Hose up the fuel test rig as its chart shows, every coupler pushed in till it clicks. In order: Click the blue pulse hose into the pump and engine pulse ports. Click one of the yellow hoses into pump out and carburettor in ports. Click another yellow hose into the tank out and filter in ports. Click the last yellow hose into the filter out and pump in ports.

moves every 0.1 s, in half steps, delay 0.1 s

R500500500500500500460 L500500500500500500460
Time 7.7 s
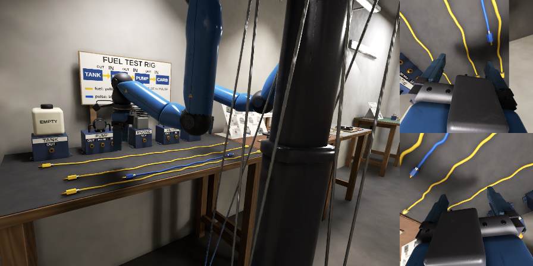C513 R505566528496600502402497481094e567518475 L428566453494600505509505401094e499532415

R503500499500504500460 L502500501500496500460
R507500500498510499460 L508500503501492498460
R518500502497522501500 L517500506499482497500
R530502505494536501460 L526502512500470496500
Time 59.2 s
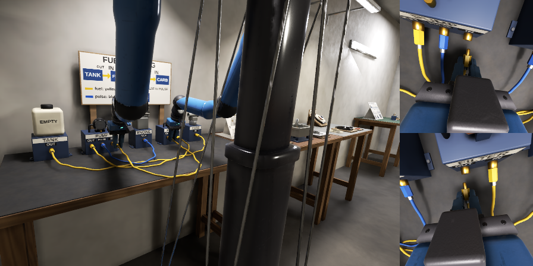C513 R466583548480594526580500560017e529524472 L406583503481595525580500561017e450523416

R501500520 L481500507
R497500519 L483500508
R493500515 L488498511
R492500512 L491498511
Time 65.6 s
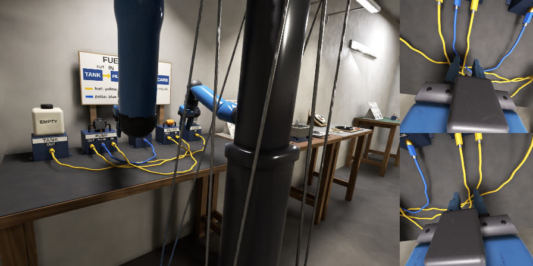C513 R484563527480594527580500560032e545531453 L421563480480595525580501560032e461530394

done
